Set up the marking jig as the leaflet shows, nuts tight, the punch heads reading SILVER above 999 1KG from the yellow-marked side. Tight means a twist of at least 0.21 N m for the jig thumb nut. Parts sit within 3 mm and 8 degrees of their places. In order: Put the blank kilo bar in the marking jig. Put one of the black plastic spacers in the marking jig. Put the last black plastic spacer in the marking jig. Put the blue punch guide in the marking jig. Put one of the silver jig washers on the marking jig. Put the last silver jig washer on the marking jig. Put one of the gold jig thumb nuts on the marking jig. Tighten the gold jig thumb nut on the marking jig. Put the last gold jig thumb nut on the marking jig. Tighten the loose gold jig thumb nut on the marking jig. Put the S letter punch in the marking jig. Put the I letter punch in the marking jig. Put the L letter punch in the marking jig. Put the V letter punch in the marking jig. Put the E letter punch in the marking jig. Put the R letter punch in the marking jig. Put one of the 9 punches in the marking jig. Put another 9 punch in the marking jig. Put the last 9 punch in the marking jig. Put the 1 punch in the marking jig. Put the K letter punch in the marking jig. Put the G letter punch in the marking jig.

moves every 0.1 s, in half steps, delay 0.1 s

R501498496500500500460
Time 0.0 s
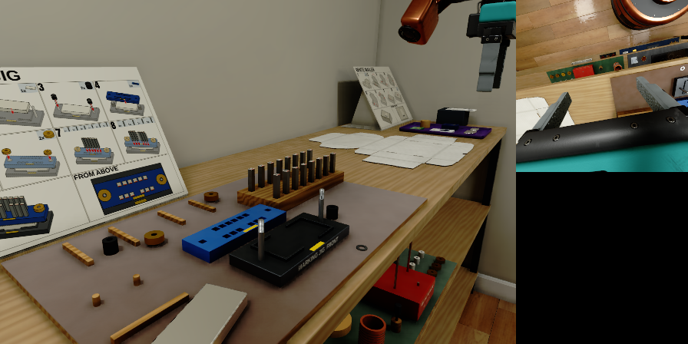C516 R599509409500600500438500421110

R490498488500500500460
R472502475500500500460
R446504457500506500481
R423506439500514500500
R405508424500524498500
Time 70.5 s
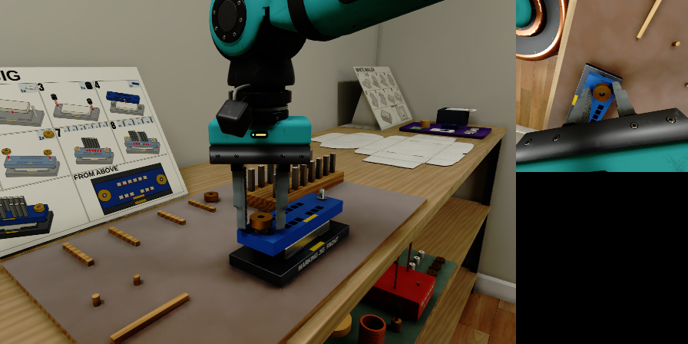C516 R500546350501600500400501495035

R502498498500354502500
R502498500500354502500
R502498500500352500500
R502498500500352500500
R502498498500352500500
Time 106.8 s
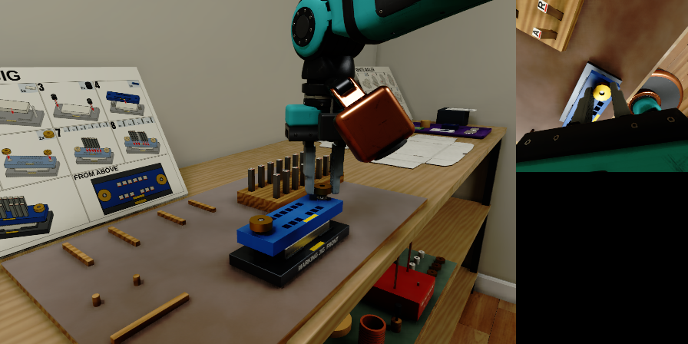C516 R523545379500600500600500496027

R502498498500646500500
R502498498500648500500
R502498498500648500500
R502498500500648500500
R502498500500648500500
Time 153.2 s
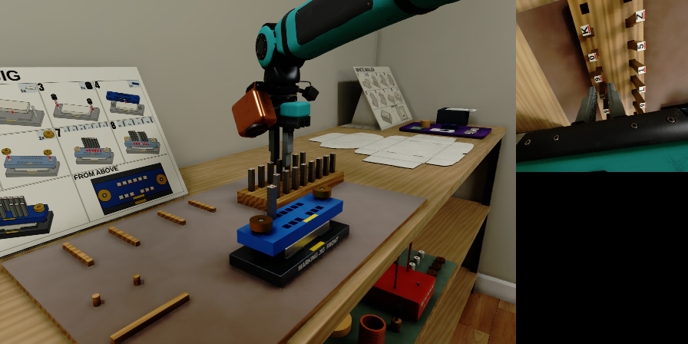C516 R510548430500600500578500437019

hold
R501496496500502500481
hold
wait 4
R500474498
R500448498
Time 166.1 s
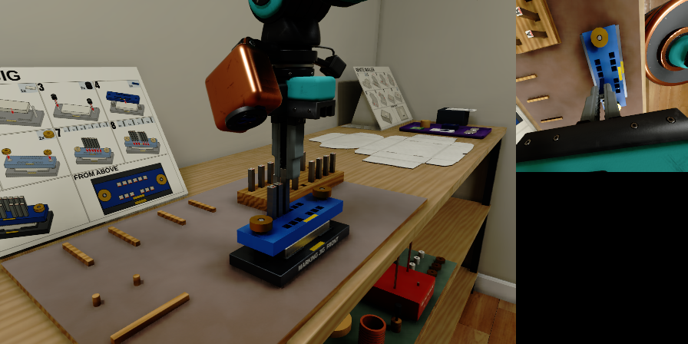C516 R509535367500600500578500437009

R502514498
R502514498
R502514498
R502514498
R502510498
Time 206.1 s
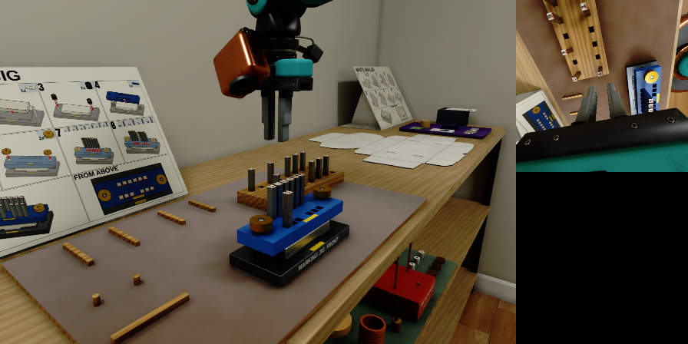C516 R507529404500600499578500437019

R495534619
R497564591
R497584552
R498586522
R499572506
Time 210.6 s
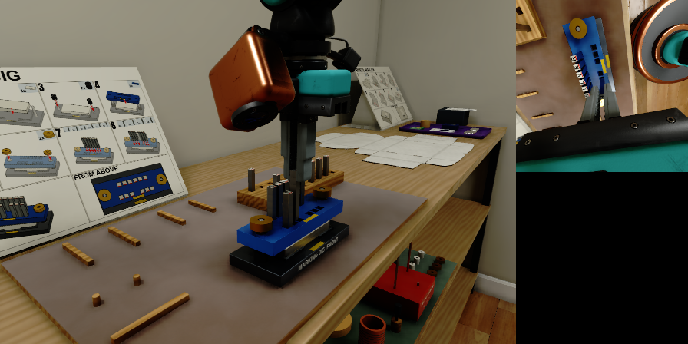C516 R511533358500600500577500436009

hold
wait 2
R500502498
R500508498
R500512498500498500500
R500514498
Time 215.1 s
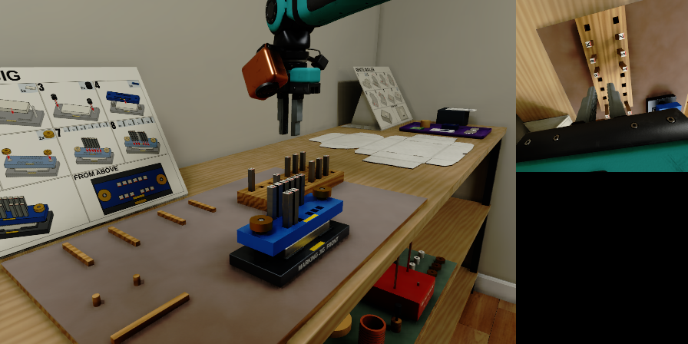C516 R515534433500600499578500438019

R501568506
R500552498
R501530496
hold
R500502498
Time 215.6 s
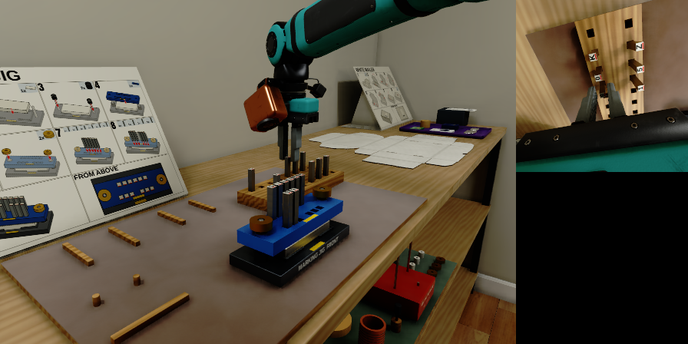C516 R515547436500600500578500438019

hold
hold
R500498498500500500481
hold
hold
hold
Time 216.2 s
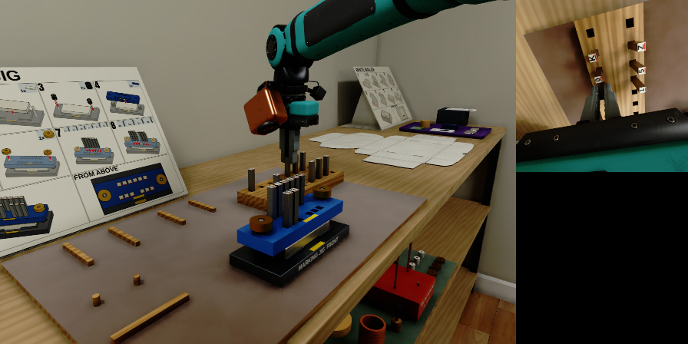C516 R515548436500600500578500438009

hold
hold
R501474496
R501450496
R501414496
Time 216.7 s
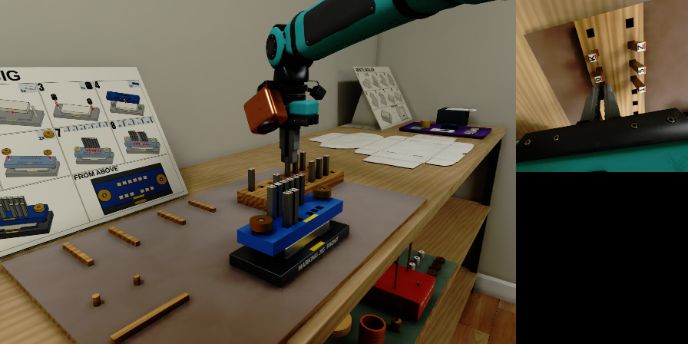C516 R515547436500600500578500438009

R499388496
R500370486
R499366467
R500390429
R499424392
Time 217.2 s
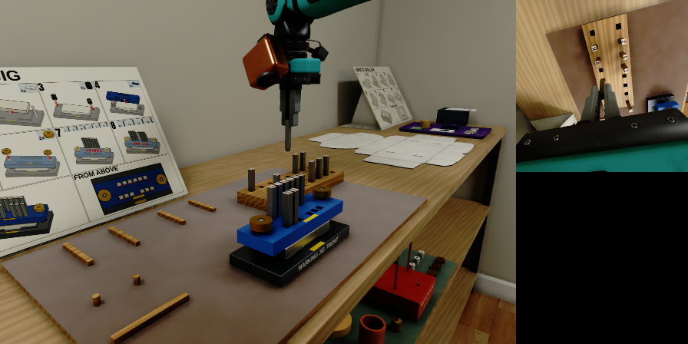C516 R515525434500600500578500438009

R500458364
R502480350
R501492344
R501496344498502500500
R500496342
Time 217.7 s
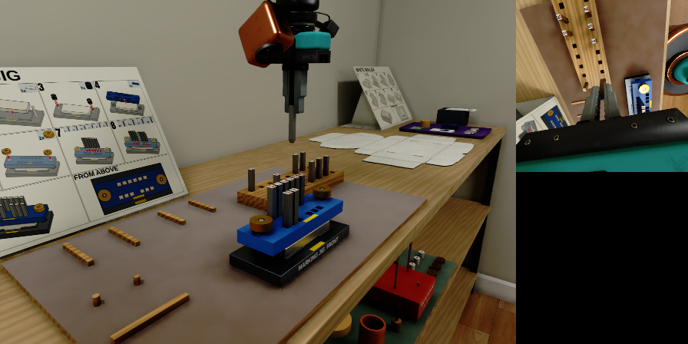C516 R515518408500600501578500438009

R501496344
R501498344
R501500344
R500512352
R496528364
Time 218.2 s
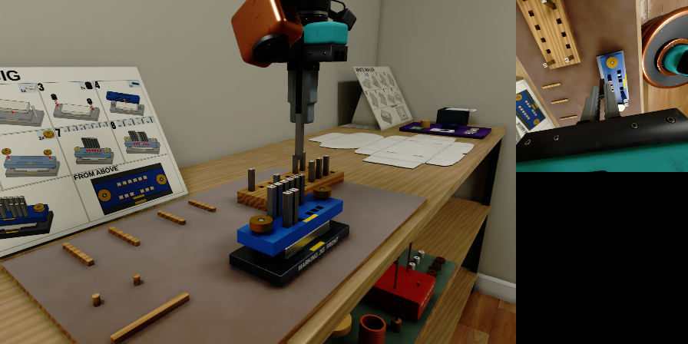C516 R515518378500600500578500437009

R495552398
R493568434
R494570465
R495558483
R497536491
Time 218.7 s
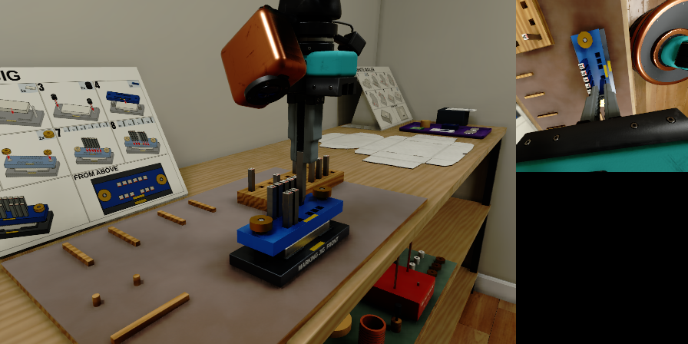C516 R514529361500600500578500437009

hold
hold
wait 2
R502500498
R500504498502502500500
R500510498
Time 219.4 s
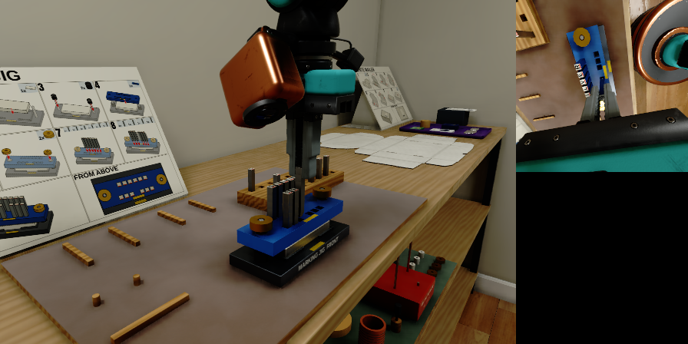C516 R513533361500600500578500437009

R500512498
R502514498
R502514498
R502514498
R500514498
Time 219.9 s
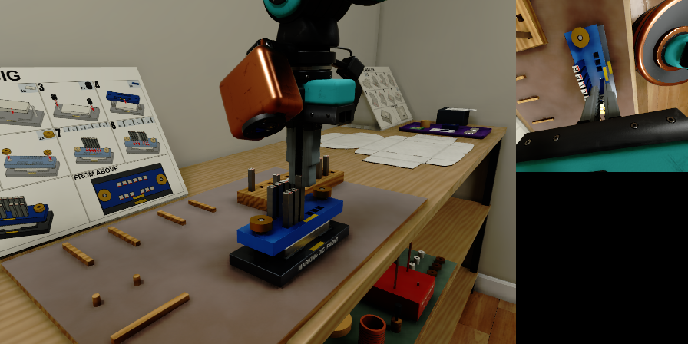C516 R513536361500600500577500436009

R500512498
R500512498
R502512498
R502510498
hold
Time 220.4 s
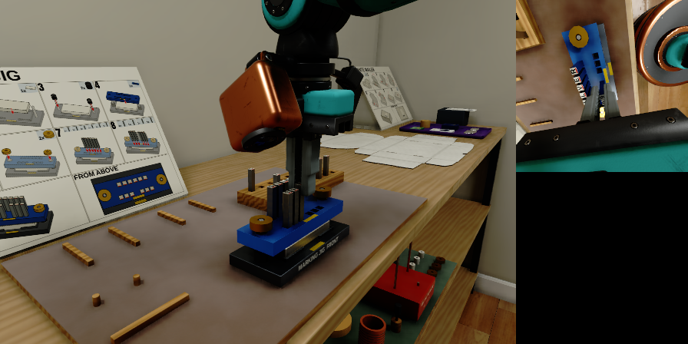C516 R513539361500600500577500436009

hold
hold
R500498498500500500510
hold
hold
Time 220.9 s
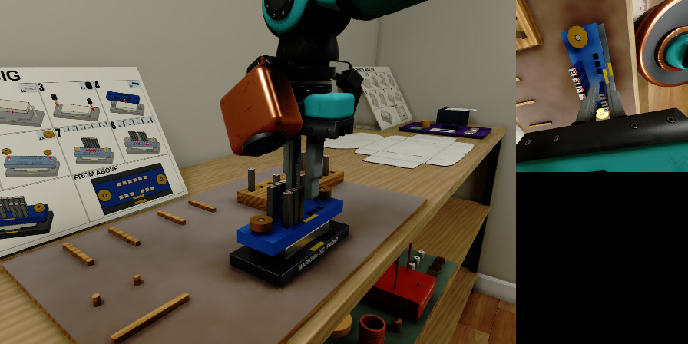C516 R513539361500600500577500436019

hold
R502478498
R504458503
R506440523
R512436551
R518452586
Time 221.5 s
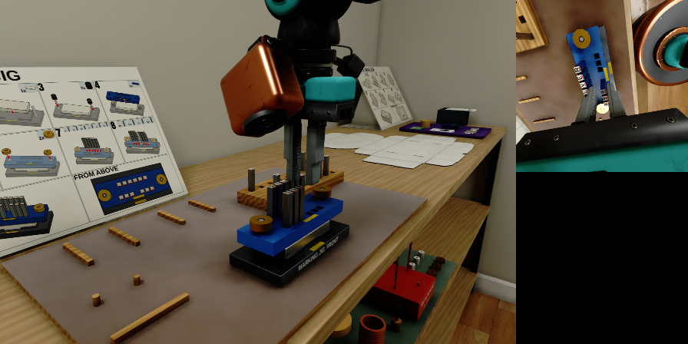C516 R514533362500600501577500436019

R524472613
R527490632
R530496639
R532498641500498500500
R532498641
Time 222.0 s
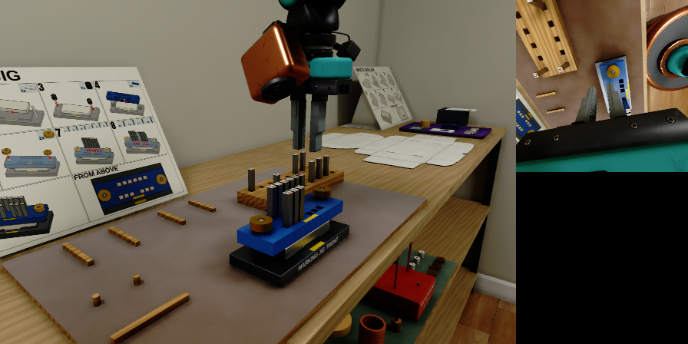C516 R518529385500600500577500436019

R532498641
R530500641
R530502639502500498500
R529510634
R524538611
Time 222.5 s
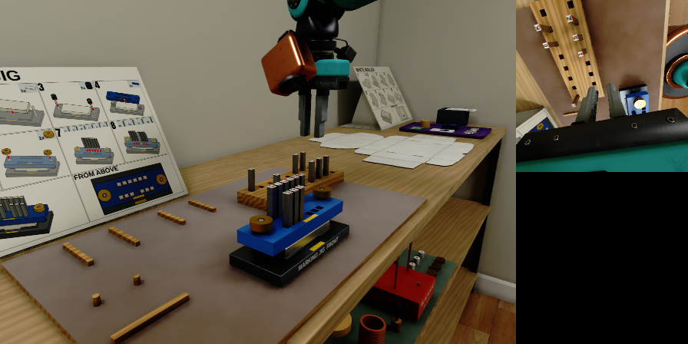C516 R524529413499600499578500437019

R519566582
R511584546
R505584519
R501570504
R500552498
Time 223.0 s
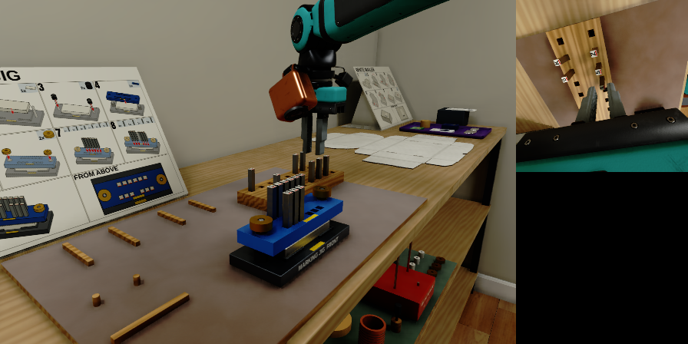C516 R527542427500600500578500437019

R500532498
hold
hold
hold
hold
R500496498500500500481
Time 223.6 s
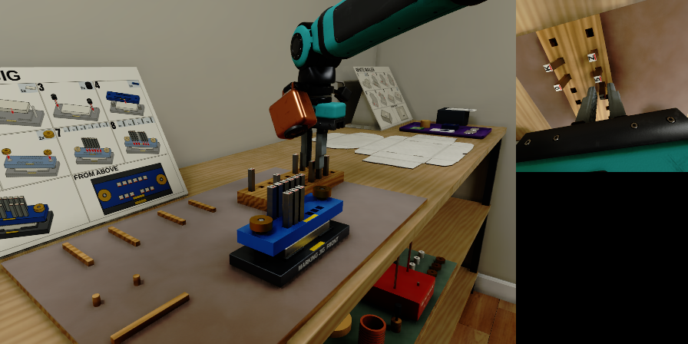C516 R527548427500600500578500437019

hold
hold
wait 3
R501476496
R501452496
R501416496
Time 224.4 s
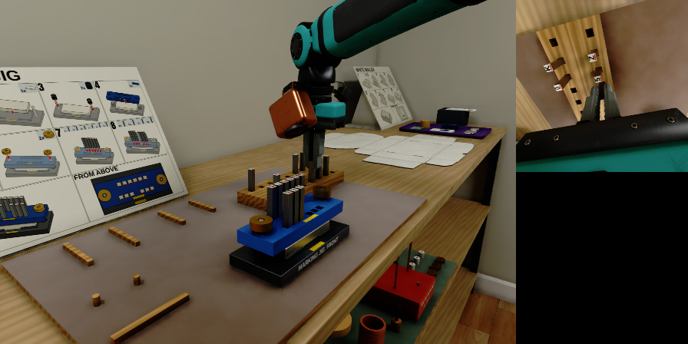C516 R527548427500600500578500437009

R501392496
R498372488
R497368471
R493390434
R488420399
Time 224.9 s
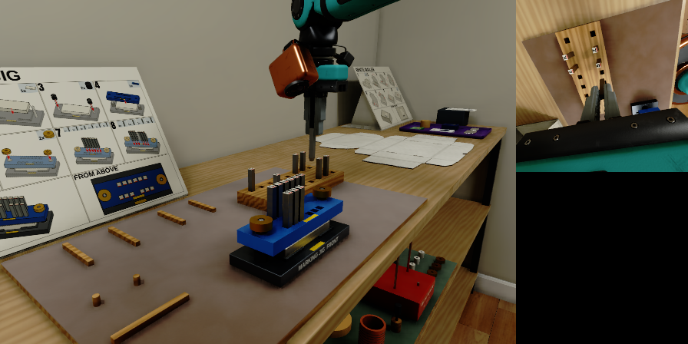C516 R527528425500600500578500437009

R483456368
R482478353
R482492349
R482496349
R482498349
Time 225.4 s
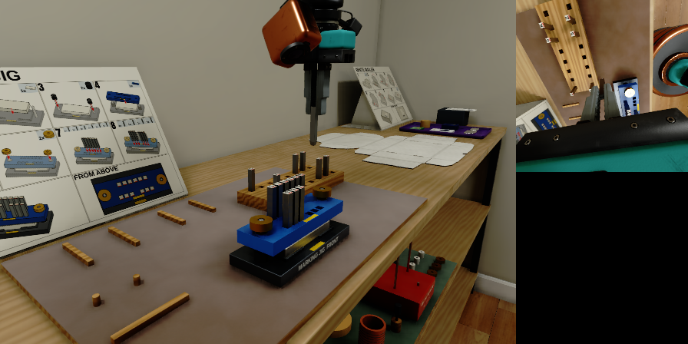C516 R524518402500600501578500437009

R482500349
R481514357
R483532370
R484554402
R488568437
